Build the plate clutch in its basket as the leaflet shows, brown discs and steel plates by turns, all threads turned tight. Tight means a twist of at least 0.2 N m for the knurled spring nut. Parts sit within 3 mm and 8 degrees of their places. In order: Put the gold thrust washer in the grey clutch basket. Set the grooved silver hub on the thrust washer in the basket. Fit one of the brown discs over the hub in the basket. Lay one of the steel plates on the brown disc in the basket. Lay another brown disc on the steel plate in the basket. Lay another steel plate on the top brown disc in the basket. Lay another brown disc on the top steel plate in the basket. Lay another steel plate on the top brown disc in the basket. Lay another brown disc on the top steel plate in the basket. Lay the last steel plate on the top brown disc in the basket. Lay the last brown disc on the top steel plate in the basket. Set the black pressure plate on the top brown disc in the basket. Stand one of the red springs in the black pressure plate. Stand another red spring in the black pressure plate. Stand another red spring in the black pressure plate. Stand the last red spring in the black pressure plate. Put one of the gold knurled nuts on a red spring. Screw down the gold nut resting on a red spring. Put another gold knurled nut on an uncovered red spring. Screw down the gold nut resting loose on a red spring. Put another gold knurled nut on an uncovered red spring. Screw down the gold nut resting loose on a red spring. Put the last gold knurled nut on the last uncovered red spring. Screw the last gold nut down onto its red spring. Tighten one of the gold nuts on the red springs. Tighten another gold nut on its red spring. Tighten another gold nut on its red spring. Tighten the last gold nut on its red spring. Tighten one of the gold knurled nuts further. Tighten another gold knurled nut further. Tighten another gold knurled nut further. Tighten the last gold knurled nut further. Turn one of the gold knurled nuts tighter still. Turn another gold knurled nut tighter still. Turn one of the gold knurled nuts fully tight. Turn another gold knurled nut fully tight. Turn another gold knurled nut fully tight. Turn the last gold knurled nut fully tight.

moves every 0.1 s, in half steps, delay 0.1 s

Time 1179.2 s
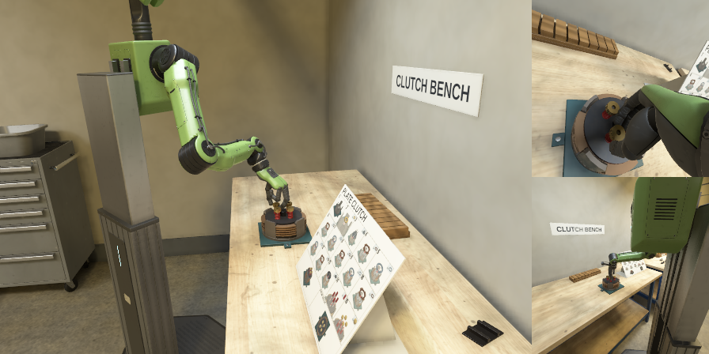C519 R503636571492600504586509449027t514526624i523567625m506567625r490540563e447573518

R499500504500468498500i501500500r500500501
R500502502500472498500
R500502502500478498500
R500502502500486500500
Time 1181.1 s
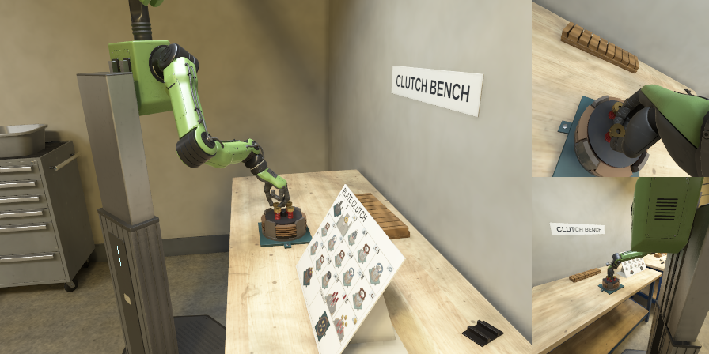C519 R503636571493600502597507476017t515531624i524564625m506562624r490540561e448566512

Rr500501497
hold
R499502502t504531486i497485495m500486494r500501498
R493502504500500502500t504533486m500485494r500501498
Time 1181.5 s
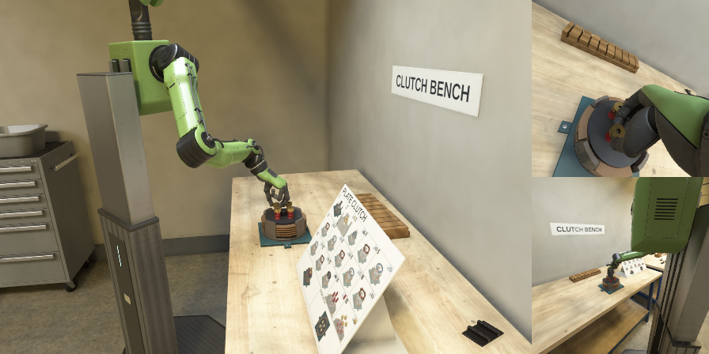C519 R503636571493600502597507476017t515531624i524565625m506562624r490541558e448566512

R489500505t504533485i497483494m499484493
R488500503m499483492r500501499
Ri498481494m500482492
hold
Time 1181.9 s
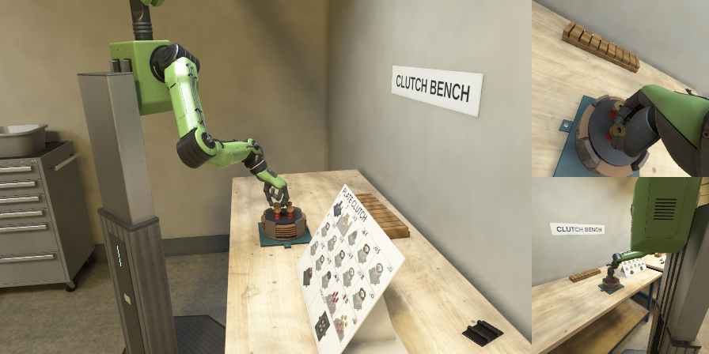C519 R502636571493600502597508477016t515533623i523566625m505563625r490543556e448566512

hold
hold
R495502503500506502500
R495502503500512502500
R493502504500514502500
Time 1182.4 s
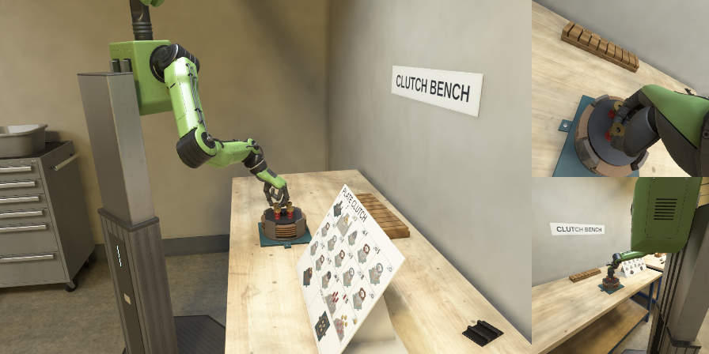C519 R502636571493600502597508475017t515533623i525566625m508564625r490543556e448566512

R493502504500514502500
hold
hold
Rt505531486i496480493m497481491
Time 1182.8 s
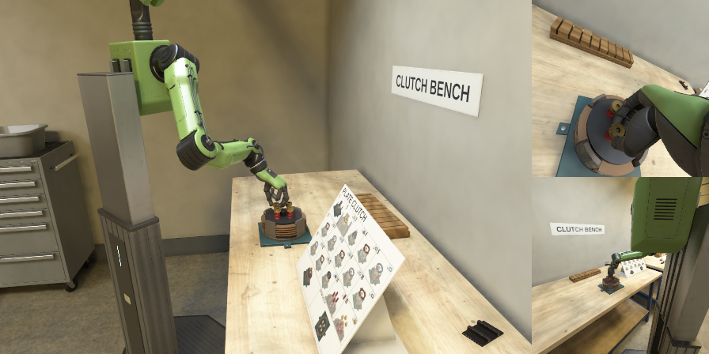C519 R502636571492600503594508467017t514533623i525566625m508564625r490543556e447568513

R493502506
R493502506500502502500
R492502502500506502500t506531486i496479492m501485493
R494502501500512502500
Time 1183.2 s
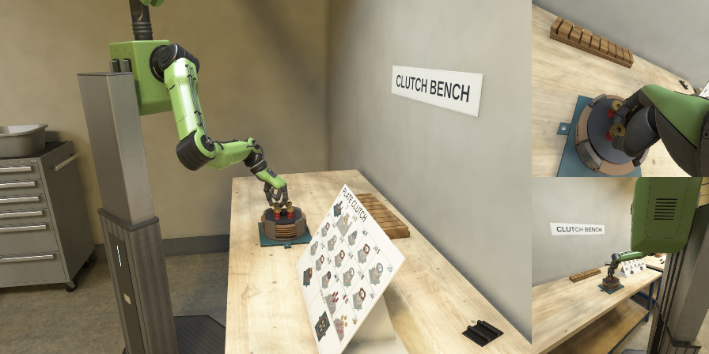C519 R502636571492600503594508467015t514534623i525566625m503561624r490543556e447569514

R492502502500514502500
R489502505500514502500
hold
R491502506500504502500t507529487i496477492
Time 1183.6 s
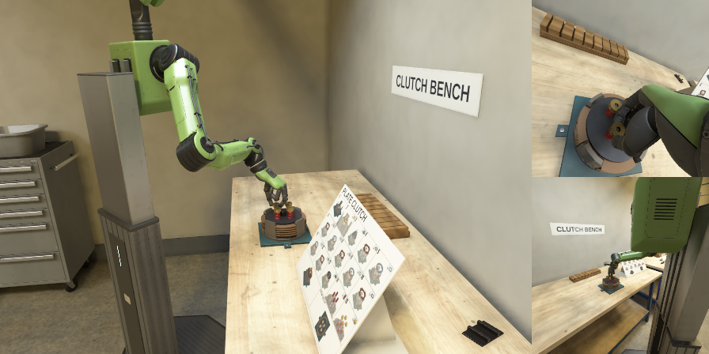C519 R501636571492600504591509460014t514535623i525567625m504561624r490543556e447570515

hold
hold
R493502504500506502500i495476491
R495502503500512502500
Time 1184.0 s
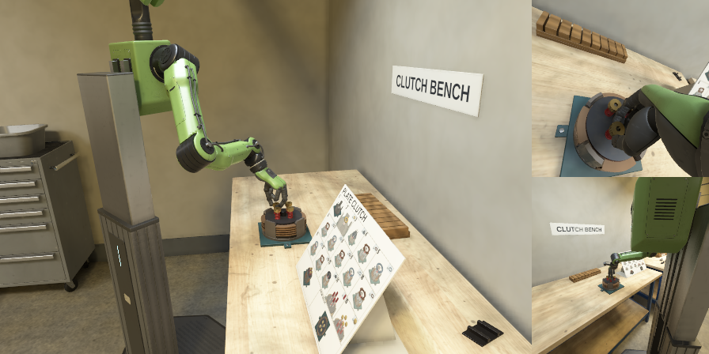C519 R501636571492600504590509458014t514535623i525567626m504561624r490543556e447571516

R495502503500514502500
R493502506500514502500
hold
R493502506500504502500
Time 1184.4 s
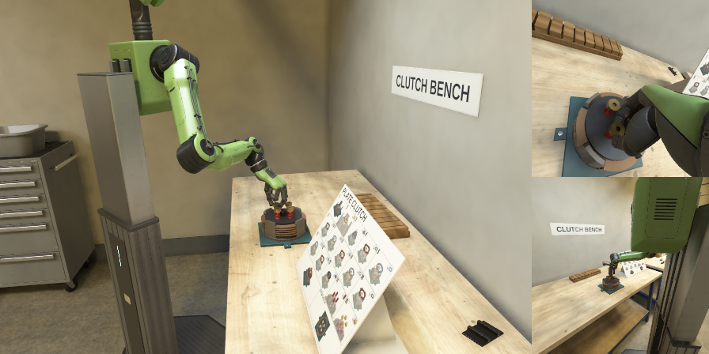C519 R501636571492600505587510451014t514535623i524567626m504560624r490543556e446572517

hold
Rt507528487i496475490m501489495
hold
hold
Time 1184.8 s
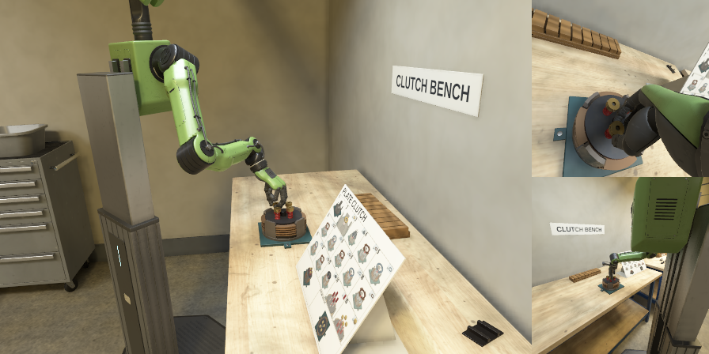C519 R501636571492600505586510450012t515536623i524569626m504557623r490543556e446573518

R495502505500506502500
R497502505500512502500
R496500507500516502500t505527487i498473490m501491496
R494500510500514502500
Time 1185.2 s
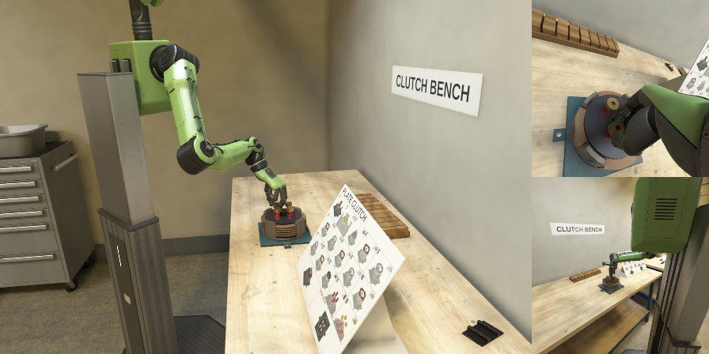C519 R501636571492600506584510447013t515535623i522569625m505557623r490543556e446573519

hold
hold
hold
hold
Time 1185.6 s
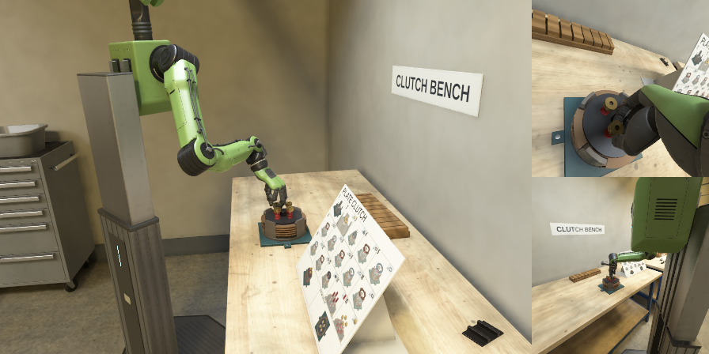C519 R501636571491599506581510442012t515536623i525568626m506558624r490543556e446575520

Rt506526488i495472489
R499498502500500500500
hold
R497500505
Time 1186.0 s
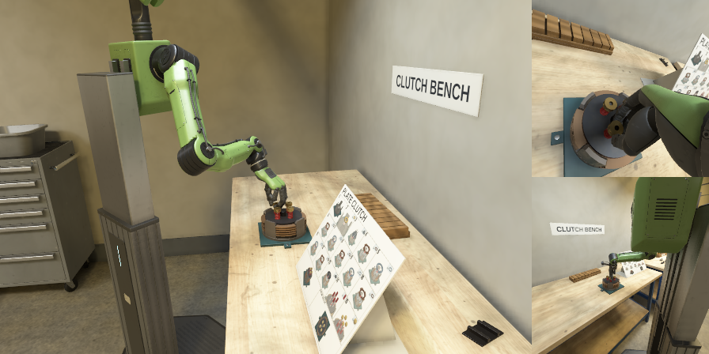C519 R501636571492600506581510442012t515535623i525568625m506557623r490543556e446575520

Rt506528487m500493496
hold
R499500502500500500500
hold
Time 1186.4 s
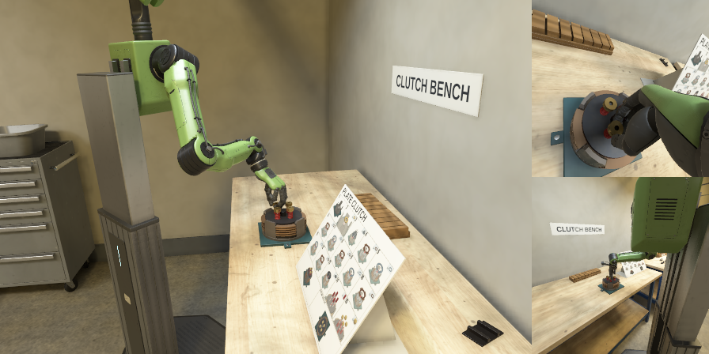C519 R501636571492600506581510442012t516535623i526568625m506557623r490543556e446574520

R499500502
hold
R500500500
hold
Rm499494498
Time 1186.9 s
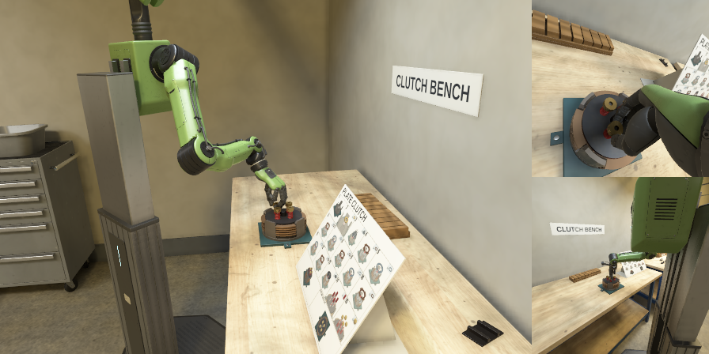C519 R501636571492600505581510442012t516535623i525567625m507557623r490543556e446574519

hold
Rt504522491i496479492m500496498
Rt502508498i498493498m501499499
Rt500499500i500501500m501501500
Rt500498500i500502500m500502500
Rt500497500i500503500m500503500
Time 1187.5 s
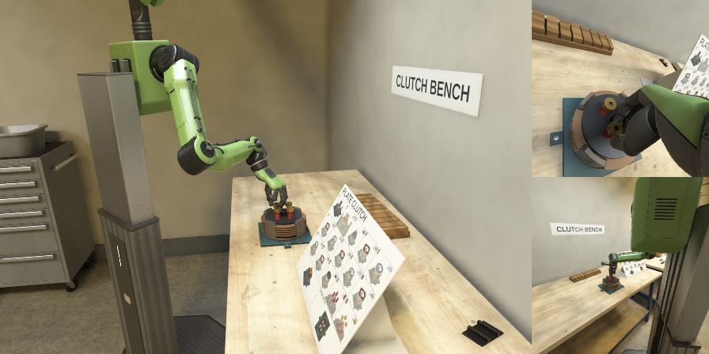C519 R501636570492600505581510442016t516533624i526569625m507558624r490543556e446574519

Rt500497500i500503500m500504500
Ri500503500
Ri500501500m500504500
Ri500498500m500504500
Ri500496500
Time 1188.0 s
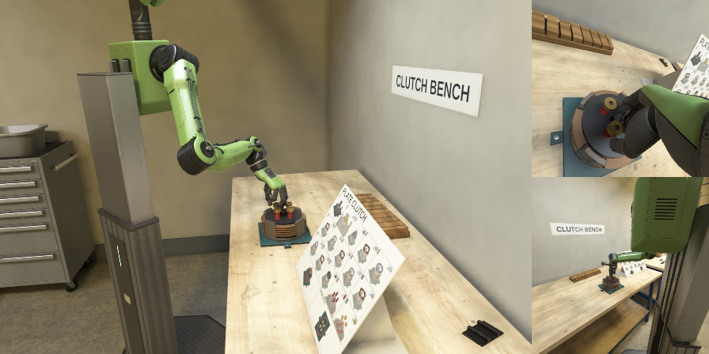C519 R501636571492600505581510442022t515530624i526573626m506560623r490543556e446574519

Rm501503501
hold
Ri499498500
Ri499498500m500499500
